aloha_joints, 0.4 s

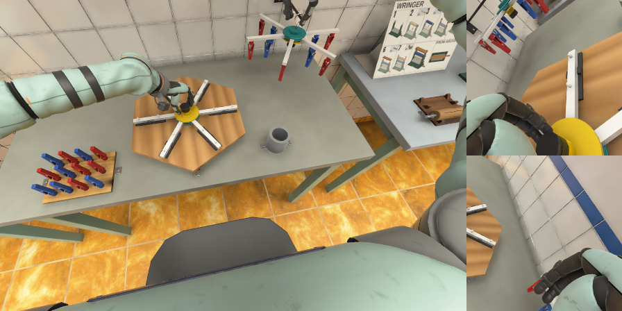R joints 78 69 -47 85 117 -86 24, 580 -265 352, 0 0 -100, 82 57 0, 26, tips 13 20 105, 18 59 105, 3 59 105. L joints 79 44 -80 85 89 -48 25, 561 54 121, 0 1 -100, -65 76 1, 36, tips 13 -15 105, 17 -63 106, 3 -64 105. Torso joints 278. Base. Camera 108 -14 588, 46 -10 -88, -19 -98 2
[1.372, 0.760, -1.391, 1.485, 1.555, -0.835, 0.431, 0.45, 0.013, -0.015, 0.105, 0.017, -0.063, 0.106, 0.003, -0.064, 0.105, 1.360, 1.200, -0.814, 1.480, 2.046, -1.501, 0.419, 0.32, 0.013, 0.020, 0.105, 0.018, 0.059, 0.105, 0.003, 0.059, 0.105, 0.278, 0.000, 0.000, 0.000]

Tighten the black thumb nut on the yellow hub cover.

[1.400, 0.750, -1.434, 1.590, 1.238, -0.982, 1.120, 0.32, 0.013, -0.020, 0.104, 0.018, -0.057, 0.105, 0.003, -0.060, 0.105, 1.361, 1.200, -0.814, 1.481, 2.045, -1.502, 0.421, 0.32, 0.013, 0.020, 0.105, 0.018, 0.059, 0.105, 0.003, 0.059, 0.105, 0.278, 0.000, 0.000, 0.000]
